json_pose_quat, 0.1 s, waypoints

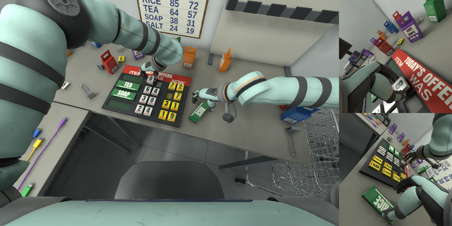R 399 -130 58, 0 0 -100, 65 76 0, 54, tips 13 6 105, 18 72 106, 3 73 106. L 554 87 38, -1 0 -100, -26 -97 0, 24, tips 13 -20 104, 18 -56 105, 4 -57 105. Base. Head 0 54. Camera 143 -1 502, 45 0 -89, 0 -100 0
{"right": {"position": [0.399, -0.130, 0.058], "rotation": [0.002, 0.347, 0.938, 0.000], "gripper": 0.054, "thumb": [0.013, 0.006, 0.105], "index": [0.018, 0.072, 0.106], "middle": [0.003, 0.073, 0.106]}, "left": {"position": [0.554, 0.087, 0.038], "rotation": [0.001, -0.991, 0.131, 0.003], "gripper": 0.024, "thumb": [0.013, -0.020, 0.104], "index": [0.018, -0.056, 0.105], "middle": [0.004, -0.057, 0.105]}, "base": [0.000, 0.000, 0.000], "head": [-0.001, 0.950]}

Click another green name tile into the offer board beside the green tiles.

{"right": {"position": [0.399, -0.131, 0.034], "rotation": [0.002, 0.349, 0.937, -0.001], "gripper": 0.045, "thumb": [0.013, 0.010, 0.105], "index": [0.018, 0.069, 0.105], "middle": [0.003, 0.069, 0.106]}, "left": {"position": [0.553, 0.087, 0.032], "rotation": [0.000, -0.992, 0.128, 0.000], "gripper": 0.010, "thumb": [0.015, -0.042, 0.098], "index": [0.018, -0.043, 0.100], "middle": [0.003, -0.048, 0.102]}, "head": [0.003, 0.949]}
